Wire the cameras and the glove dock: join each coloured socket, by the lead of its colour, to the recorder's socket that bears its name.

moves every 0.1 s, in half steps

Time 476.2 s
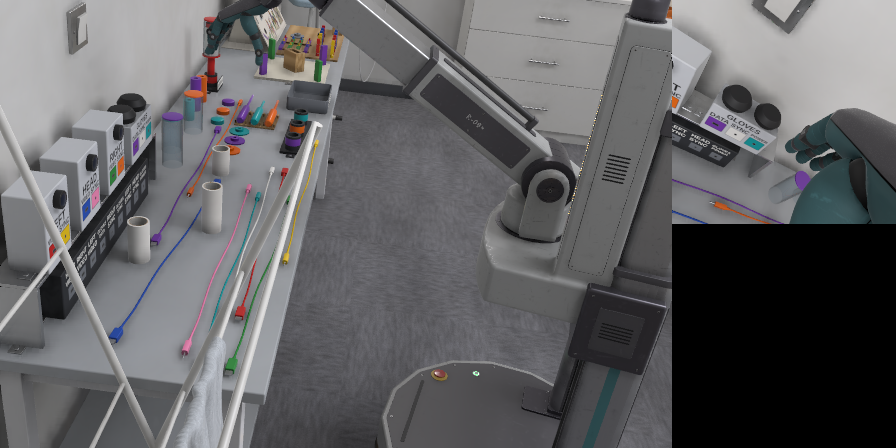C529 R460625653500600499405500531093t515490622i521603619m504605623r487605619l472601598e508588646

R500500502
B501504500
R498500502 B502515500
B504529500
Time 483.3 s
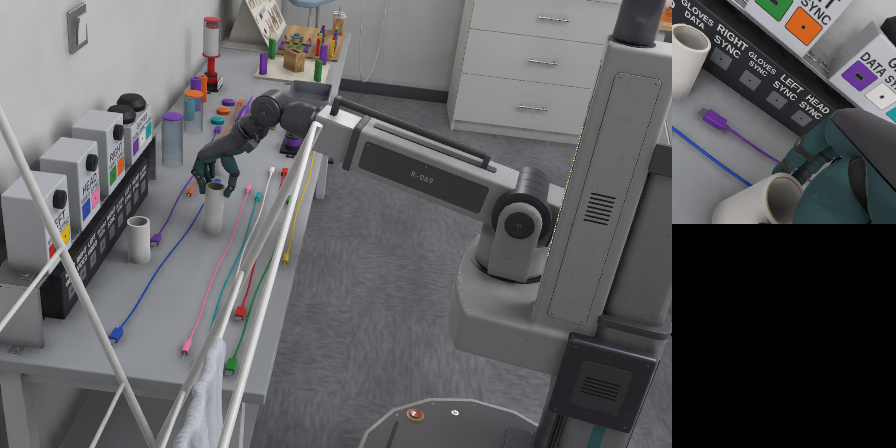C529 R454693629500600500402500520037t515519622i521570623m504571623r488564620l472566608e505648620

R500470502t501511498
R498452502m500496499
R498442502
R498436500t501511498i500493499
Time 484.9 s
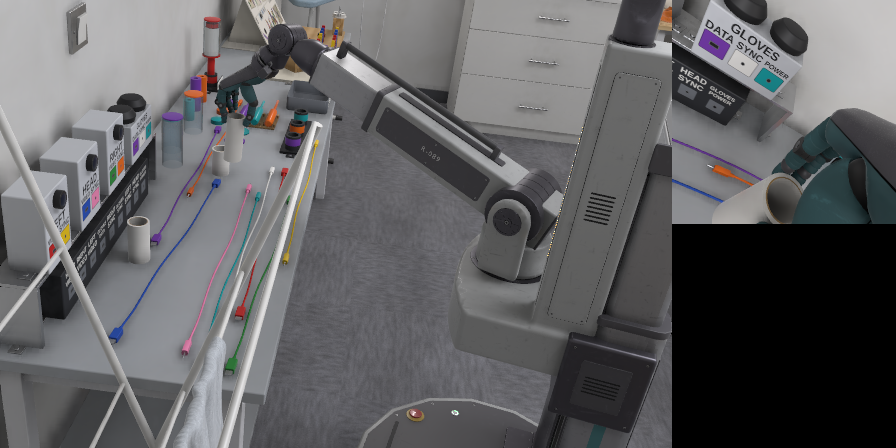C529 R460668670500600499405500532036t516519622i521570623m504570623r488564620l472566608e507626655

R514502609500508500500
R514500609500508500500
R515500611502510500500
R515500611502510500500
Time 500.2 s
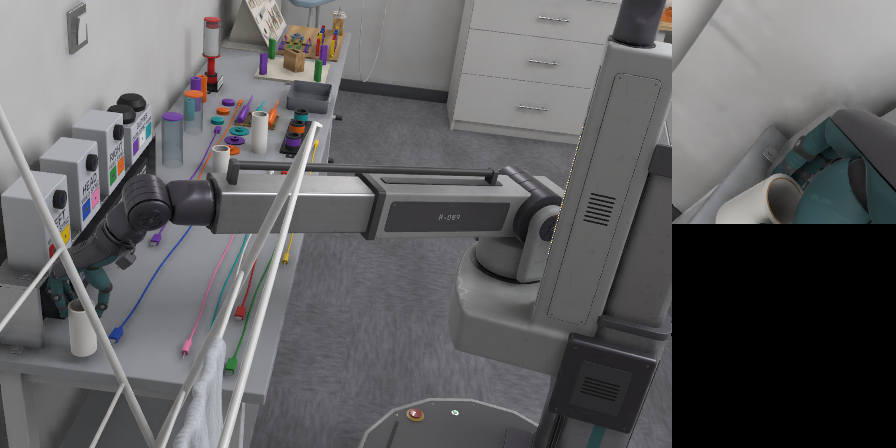C529 R414694512500600500400500499036t515518622i521569623m504569623r488564620l472566608e465647527

R500526502
R500518502
R498512502
hold
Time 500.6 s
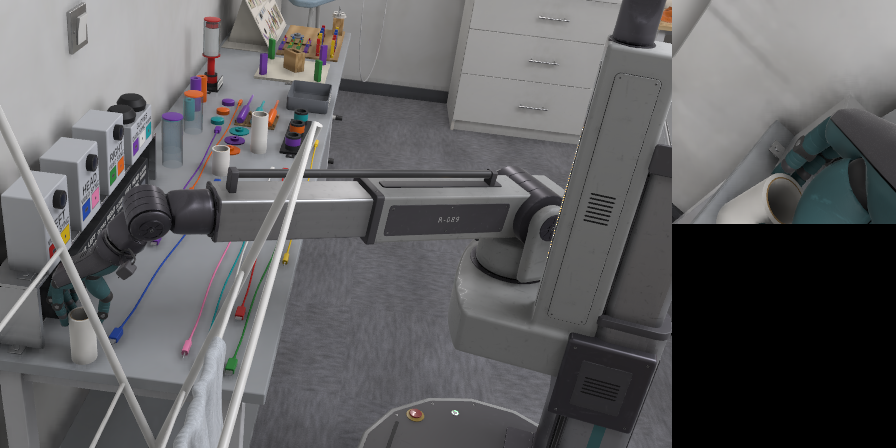C529 R414699512500600500400500499036t515518622i521569623m504569623r488564620l472566608e465651527

hold
Rt500508499i500496500m500496499
Rt500503500i500499500m500499500
Rt500499500i500501500m500501500
Rr500501500l500501500
Rt500499500i500501500m500501500r500502500l500502500
Ri500501500m500501500l500502500
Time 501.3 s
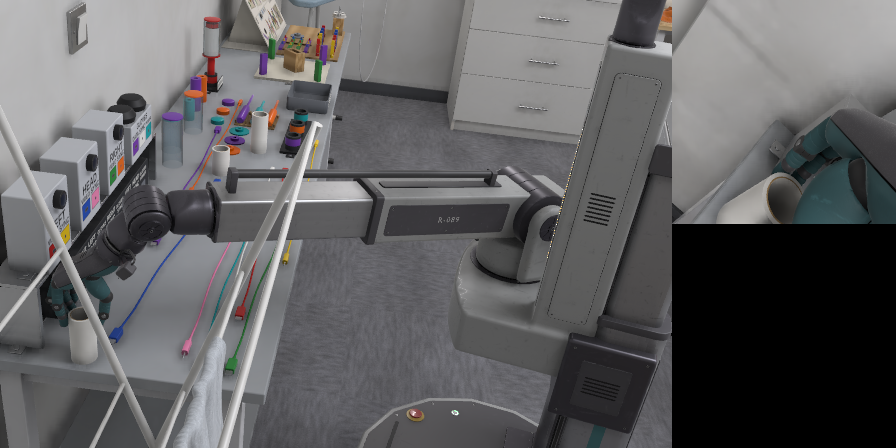C529 R414699512500600500400500499039t515516622i521570623m504570623r488564620l472566608e465651527

Rt500498500i500503500m500503500r500504500l500504500
Rt500494500i500509500m500509500r500508500l501506500
R500500502t500492500i500512500m500512500r500512500l500514499
Ri500511500m500511500r500516499l500514498
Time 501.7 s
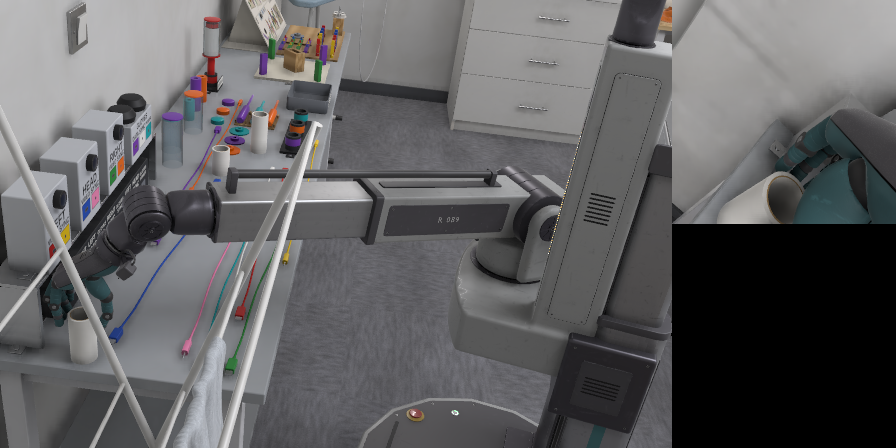C529 R414699512500600500400500499053t516511622i521579623m504579623r488573620l472574608e465651527

Rt500498500r500513499l500512498
Rt500501500
Rt500502500r500503500l500503499
hold
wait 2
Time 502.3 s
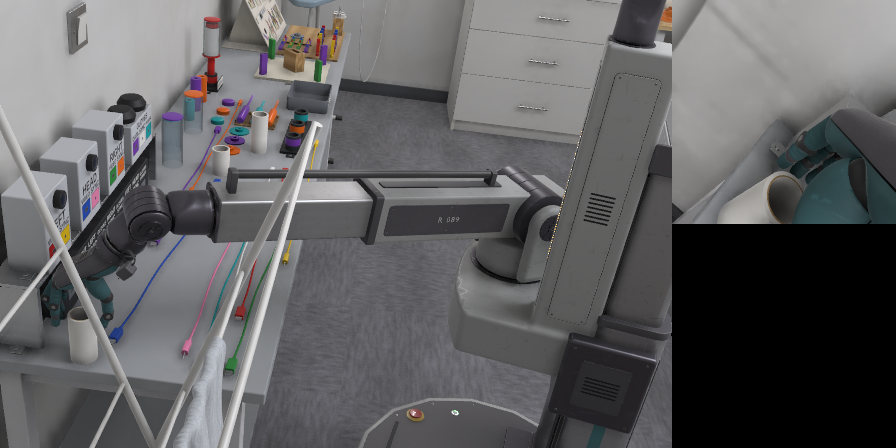C529 R414699512500600500400500499060t515510622i521585623m504585623r488586619l472586605e465651527

R500496502
R500484502
R498470502
R498460502
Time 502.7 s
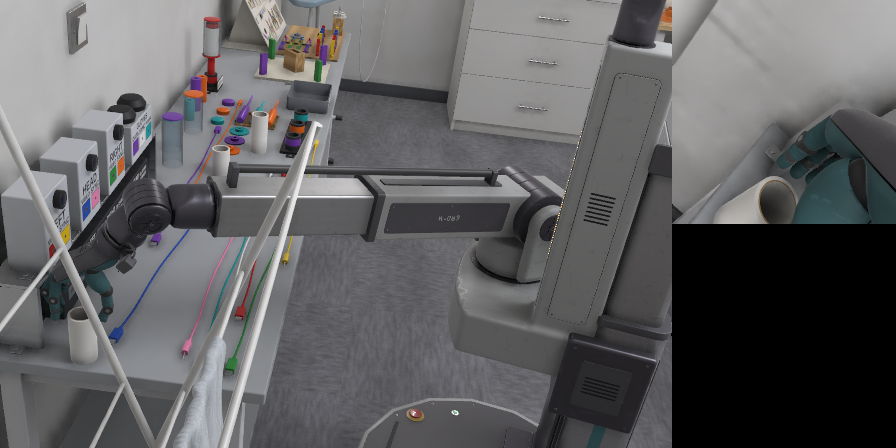C529 R414696512500600500400500499060t515510622i521585623m504585623r488586619l472586605e465649527

R500454502
R508454501
R518456501
R536460500
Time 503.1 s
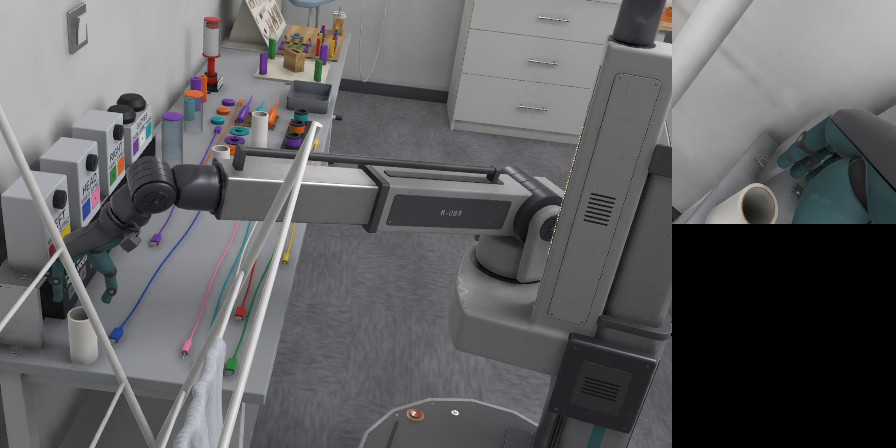C529 R417685512500600500400500499060t515510622i521585623m504585623r488586619l472586605e466640527

R550468498
R550474498
R538480498
R518488501
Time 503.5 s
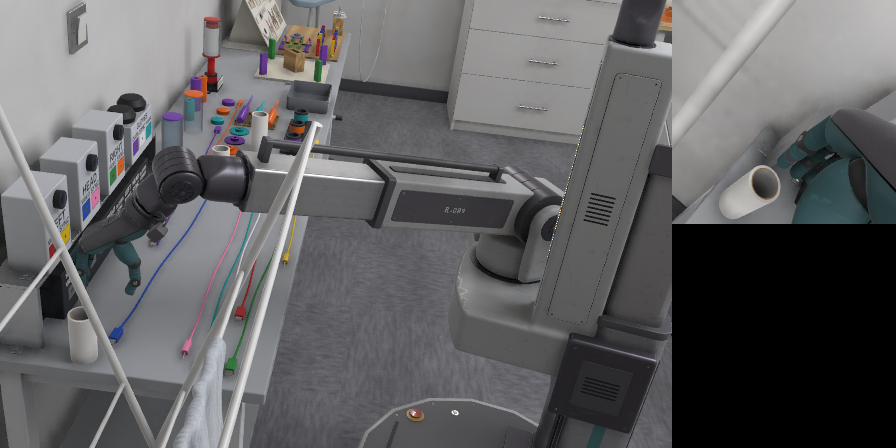C529 R426681511500600500400500499060t515510622i521585623m504585623r488586619l472586605e476636526

hold
R500500502
hold
R501498504
R504496513496506503500
